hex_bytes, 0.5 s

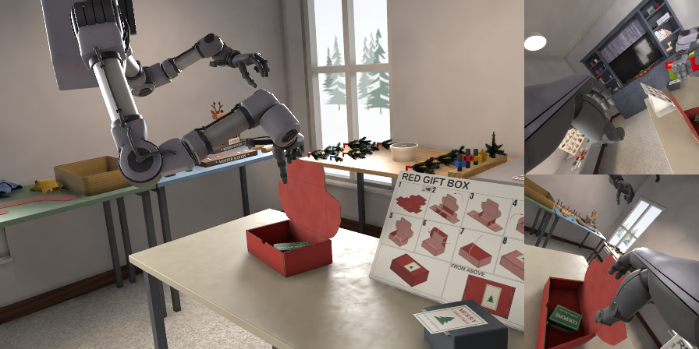R 36 305 1327, 5 93 38, 11 -38 92, 74, tips 15 2 124, 25 91 126, 5 91 126, -11 40 66, -27 38 59. L -19 89 1845, 43 81 -40, -60 59 55, 45, tips 15 -17 124, 23 -77 125, 5 -77 125, -11 -40 66, -27 -37 59. Base. Camera 1366, -2 23 97, 100 9 0

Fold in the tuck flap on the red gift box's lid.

8008008008008008003AF80080080080080080080080080080080080080080080080080080080080080087C8008008008008008008008008008008008008008008009533199E2
